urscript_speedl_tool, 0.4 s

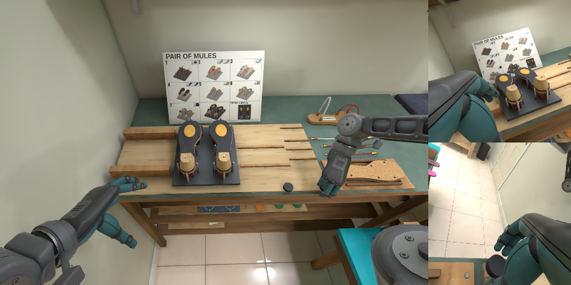R 389 618 316, 0 100 0, -48 0 -88, 45, tips 15 17 125, 24 77 125, 7 77 125, -10 40 66. L -166 415 151, 37 91 18, 2 18 -98, 96, tips 15 12 123, 21 -106 124, 4 -106 125, -13 -107 122. Head -46 50. Camera 1521, 0 77 64, 100 0 0

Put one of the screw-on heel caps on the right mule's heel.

speedl(in_tool([-0.001, 0.000, 0.002, 0.00, 0.00, 0.00]), a=5) # right
rq_move(163) # right
set_thumb([0.000, 0.014, -0.001]) # right
set_index([0.000, -0.011, 0.000]) # right
set_middle([0.000, -0.011, -0.001]) # right
set_ring([0.000, 0.000, 0.000]) # right
speedl(in_tool([0.000, 0.000, 0.000, 0.00, 0.00, 0.00]), a=5) # left
rq_move(0) # left
set_thumb([0.000, 0.000, 0.000]) # left
set_index([0.000, 0.000, 0.000]) # left
set_middle([0.000, 0.000, 0.000]) # left
set_ring([0.000, 0.000, 0.000]) # left
set_head([0.00, 0.00])
